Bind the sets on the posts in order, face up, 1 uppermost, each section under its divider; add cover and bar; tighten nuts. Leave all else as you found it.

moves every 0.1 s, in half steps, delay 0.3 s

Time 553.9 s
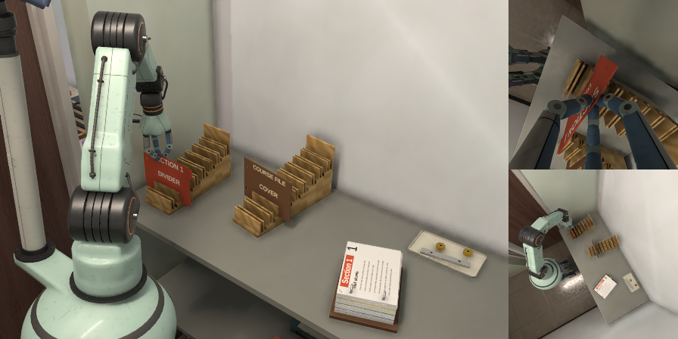C532 R427698590501600502562498578002t500490647i508505646m494504647e428584520

R500480500t500521487i478486482m523485480
R500460500
R498440499m523484479
R502428496498500499500
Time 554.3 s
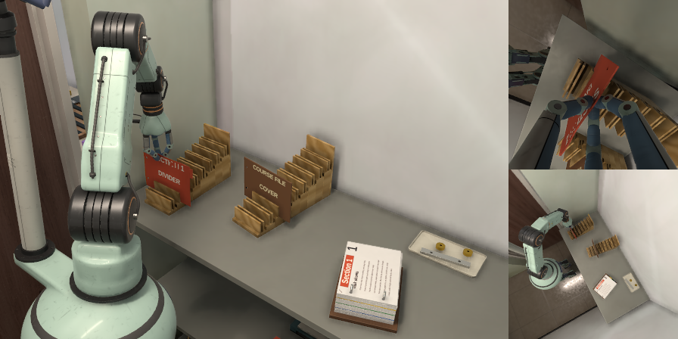C532 R427698590501600502562498578000t500492645i506504645m495504645e428584520

R521432481492494499500
R542444461484488496500
R562458446477482493500t500524483i475484478m526482475
R576470432471476492500t500527481i473482474m529480471
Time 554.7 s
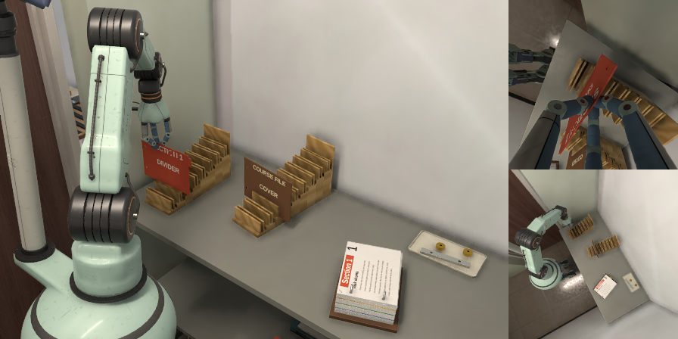C532 R427686590501600501562498578000t500492646i506504645m495504646e428580514

R589482422467472491500t500529478i470481470m531479467
R593490418462470488500
R597498413458468487500
R596504415458466487500i470480470
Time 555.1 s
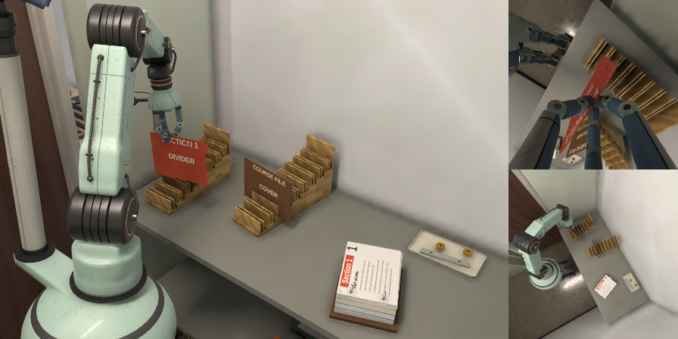C532 R440676578506599487551508585000t500492646i506504645m495504645e431577508

R596510415458464487500
R597514413456464486500
R595518414456466486500
R595522414456464486500
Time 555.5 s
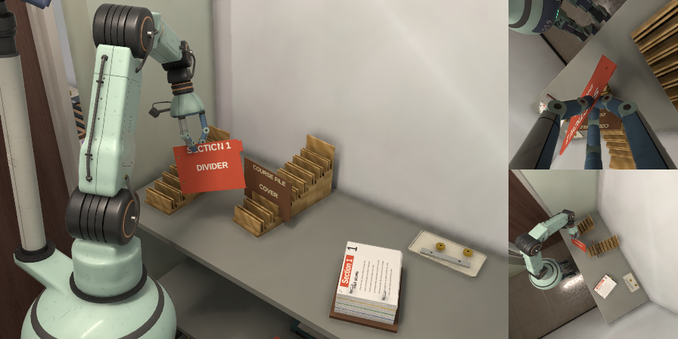C532 R464675557523589460529533590000t500492645i506504645m495504645e436577508

R595524414456464486500
R595524414458464487500i471480471m530478467
R593528413458464487500
R593530413458464487500
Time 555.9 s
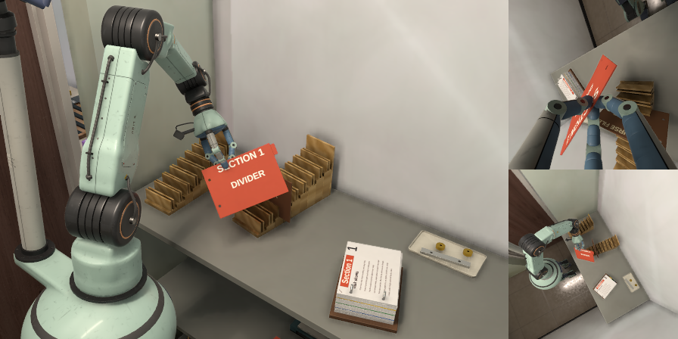C532 R483677540541573445513555582000t500492645i506504645m495504645e439579509

R593532413458464487500
R593532413458464487500
R593536413457464489500
R593538413459464489500
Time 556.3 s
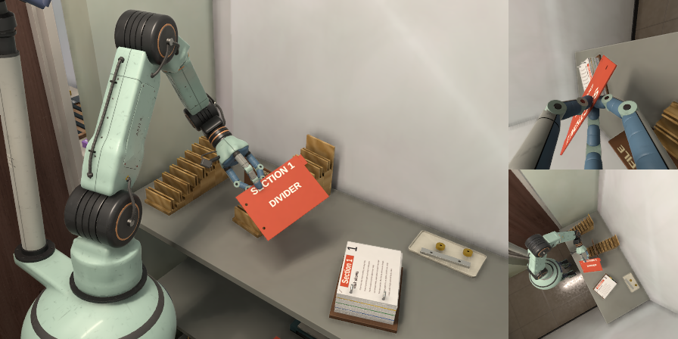C532 R505682521562549439500578563000t500492645i506504645m495504645e446582512

R594540411460464487500
R589540412462466488500
R583544416467470491500
R578546422471472492500
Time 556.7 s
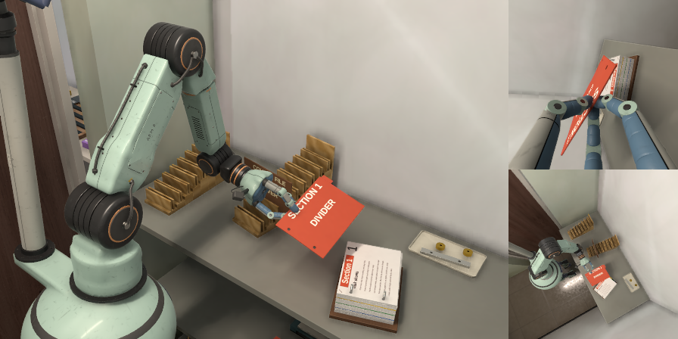C532 R529689500583521448495595531000t500492645i506504645m495504645e466594515

R566544435474478494500m530477467
R550542447480484496500
R527536472490490498500
R506530490
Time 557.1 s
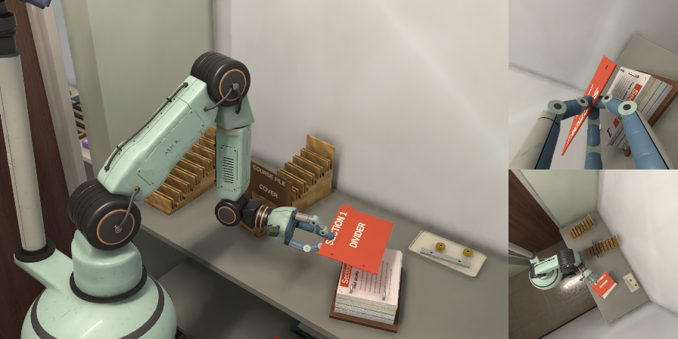C532 R546696486592505462498600509000t500492645i506504645m495504645e484606510

R498518499t500527480i474481475m527478471
Rt500522485i480484483m521480479
R500502500t500521486i481485484m520481480
Rt500523484
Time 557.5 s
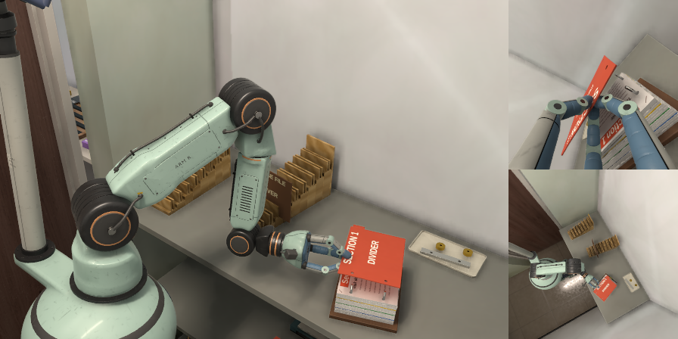C532 R553704479595500469500600499000t500492645i506504644m495504645e496618504

R502502501502500501500i481485484
R506510507512500498500
R508518512522500499500
R506524511522500500500
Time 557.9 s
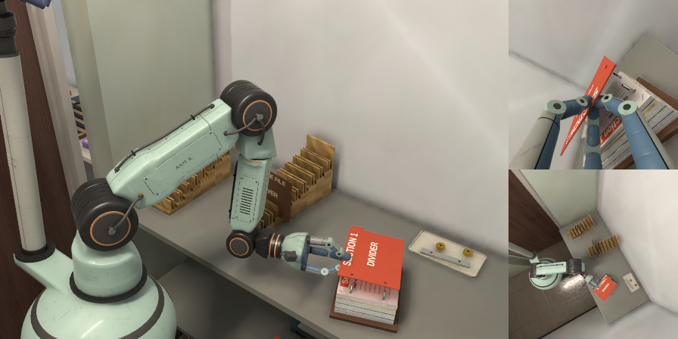C532 R553704479595500469500600499000t500492646i506503645m495503645e496618504

R505524509518500499500
R502524505
R501520503504500502500
R500510500504500502500t500524484i482485485m520480480
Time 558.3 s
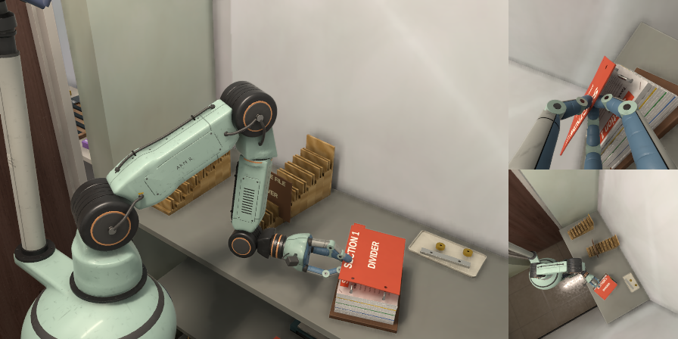C532 R554708481595503469501599512000t500492646i506503645m495503645e496619505

R501502498506500502500
R501498498507500505500
R500498500508502506500
R500498500509502504500
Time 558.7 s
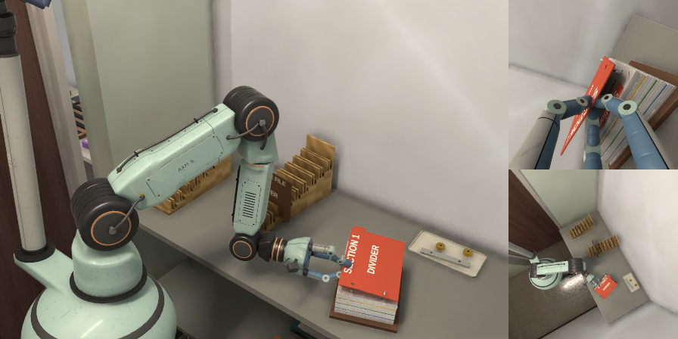C532 R555712482595505470501598517000t500492646i506503645m495503645e497622506

R500498500509500504500
hold
Rt500525483
hold
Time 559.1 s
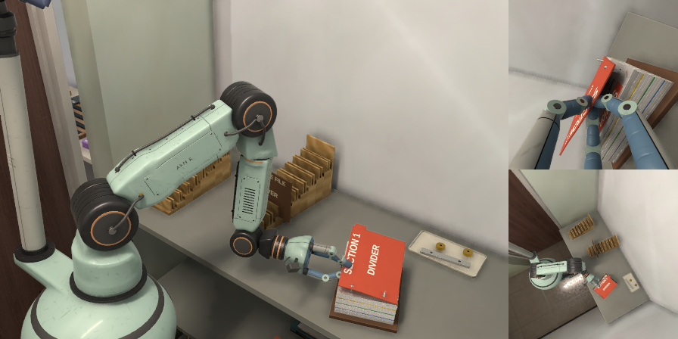C532 R555711481595510469498597523000t500492646i506503645m495503645e496619505

hold
R500500500501500503500
R502498501502500505500i483486486
R503496499501500507500
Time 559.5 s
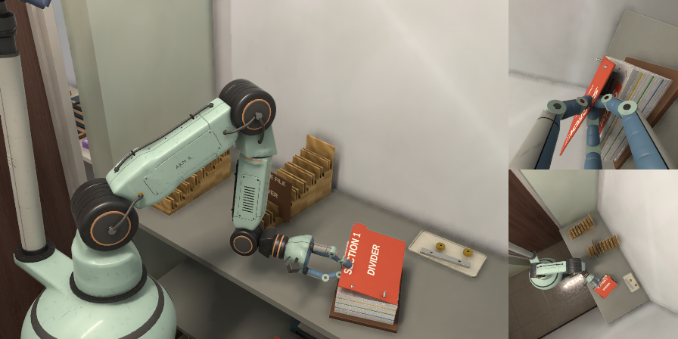C532 R555711481595511470496597525000t500492646i506503645m495503645e496618504

R501498498501500507500t500520488i487489490m517487487
R500498500t500507496i495496497m505494496
Rt500499500i501500500m499500500
Rt500497500i503501500m497501500
